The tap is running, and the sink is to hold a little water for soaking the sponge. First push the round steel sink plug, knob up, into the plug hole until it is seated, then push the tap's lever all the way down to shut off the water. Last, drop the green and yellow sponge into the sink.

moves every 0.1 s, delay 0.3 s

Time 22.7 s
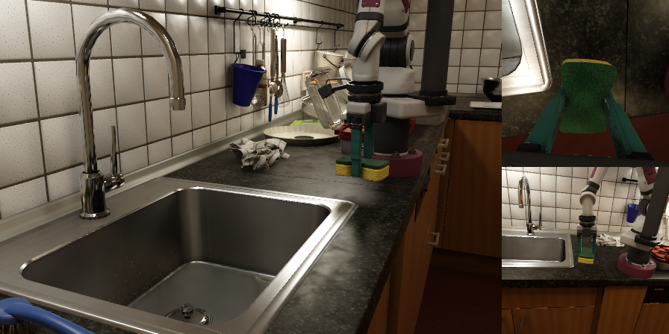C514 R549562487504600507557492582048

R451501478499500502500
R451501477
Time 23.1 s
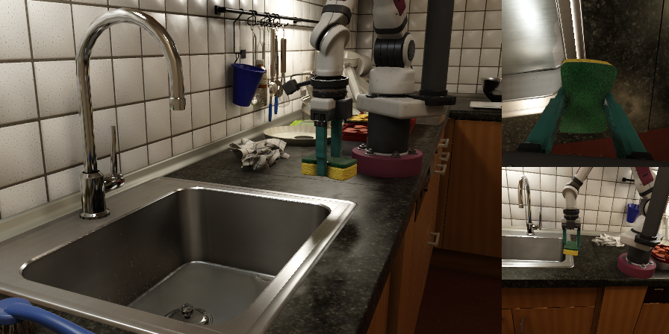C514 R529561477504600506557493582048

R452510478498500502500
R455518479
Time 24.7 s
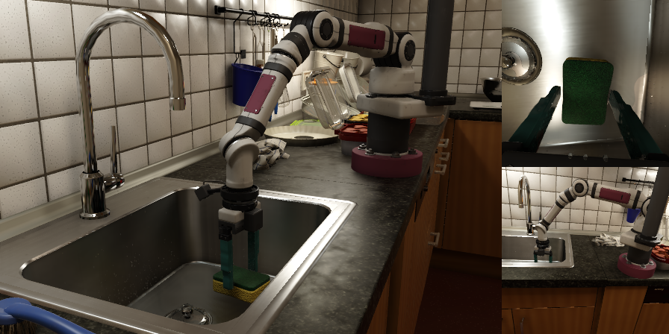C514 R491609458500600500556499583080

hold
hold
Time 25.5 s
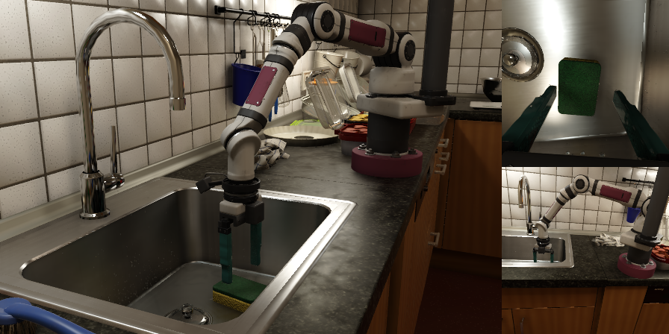C514 R492601459500600500556500583080

R507448504
R507449504
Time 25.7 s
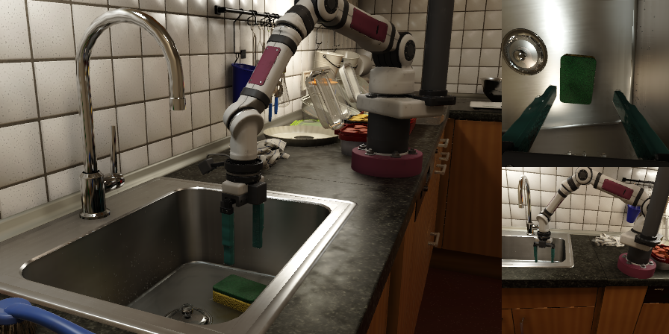C514 R493591460500600500556501583080

R506455504
R505462504
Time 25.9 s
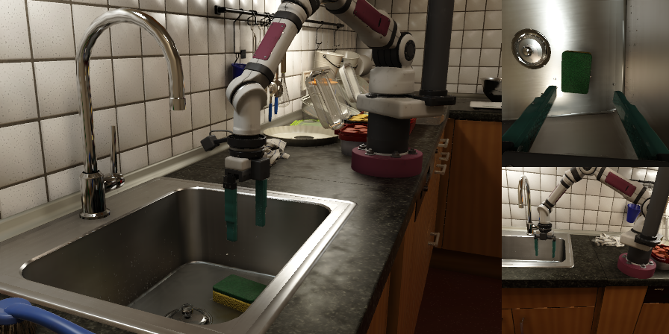C514 R494579461499600499556501583080

R504473503
R502484501
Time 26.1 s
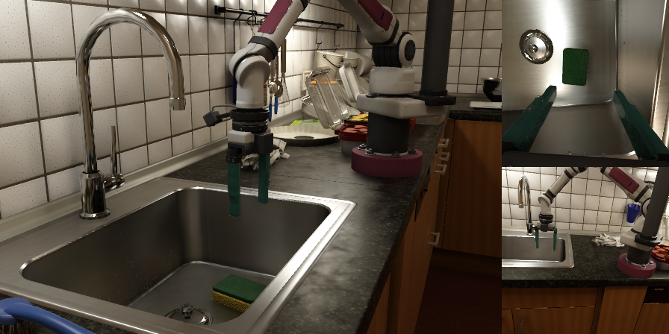C514 R496569462499600499556501583080

R501493500
R500498500500500500500
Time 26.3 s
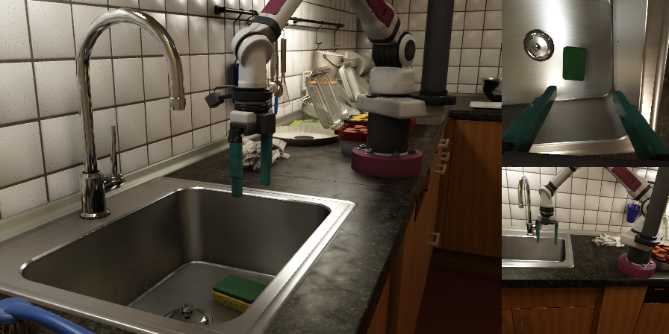C514 R496563462500600500556501583080

hold
hold
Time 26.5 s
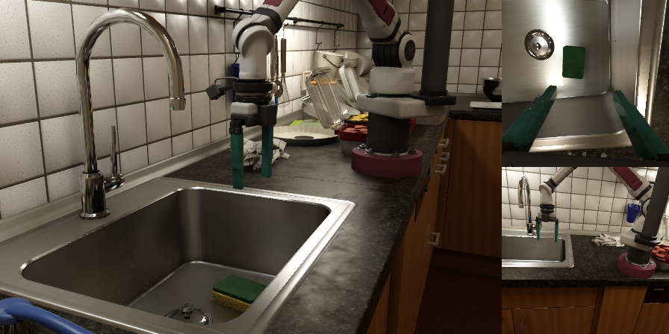C514 R497561463500600500556500583080

hold
hold
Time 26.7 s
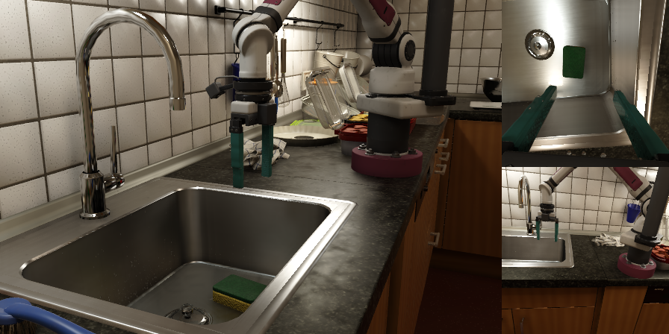C514 R497561463500600500556500583080

hold
hold
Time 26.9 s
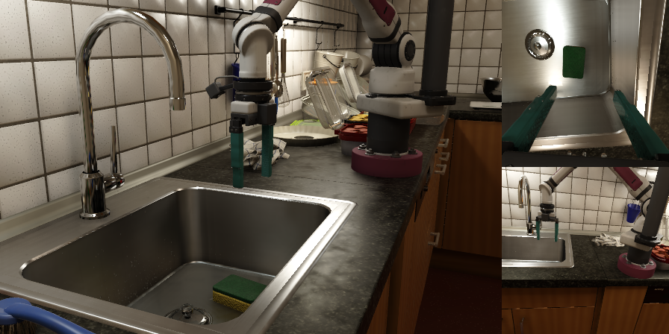C514 R497561463500600500556500583080

hold
hold
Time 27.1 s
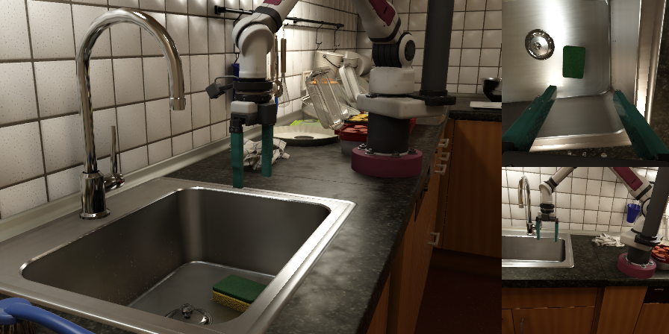C514 R497561463500600500556500583080

hold
hold
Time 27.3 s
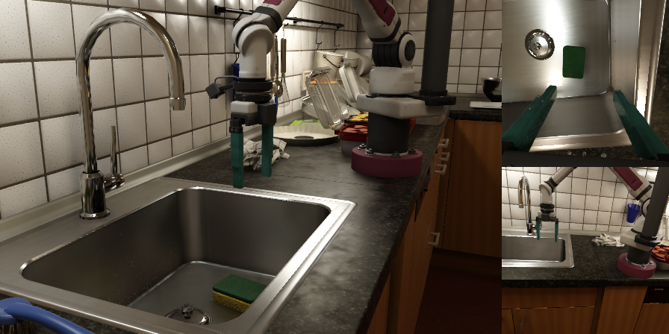C514 R497561463500600500556500583080

hold
hold
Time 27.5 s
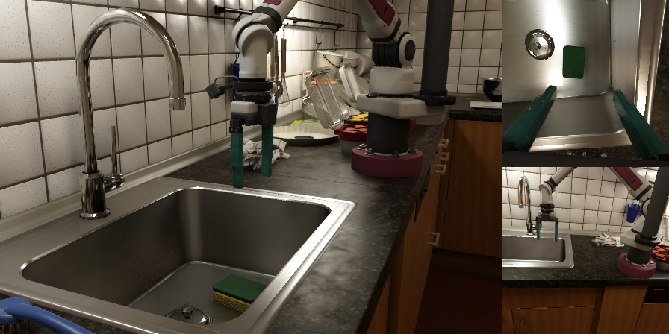C514 R497561463500600500556500583080

hold
hold
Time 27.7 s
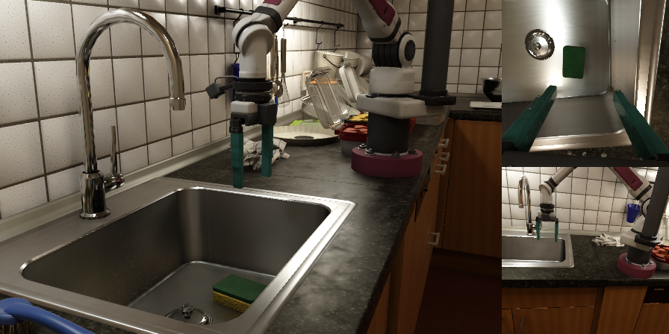C514 R497561463500600500556500583080

hold
hold
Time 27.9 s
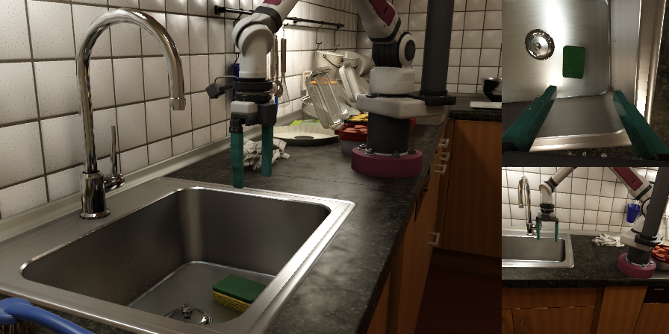C514 R497561463500600500556500583080

done
